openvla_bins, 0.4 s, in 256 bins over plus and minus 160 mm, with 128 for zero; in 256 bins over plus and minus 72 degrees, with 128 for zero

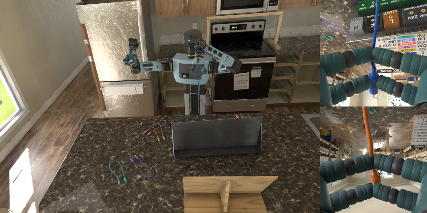R -218 -301 1727, -1 93 -37, 99 -3 -11, 0, tips 19 -4 108, 19 5 108, -19 4 105, -19 -6 105. L 253 -199 1566, -8 100 0, 96 8 -27, 0, tips 19 4 107, 19 -6 109, -19 -10 107, -19 10 107. Base. Camera 1146, -8 -84 -54

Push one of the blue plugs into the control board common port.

127 128 128 128 128 128 1 128 128 128 128 128 128 128 128 128 128 128 128 115 177 148 151 113 116 0 128 128 128 128 128 128 128 128 128 128 128 128 128 128 128
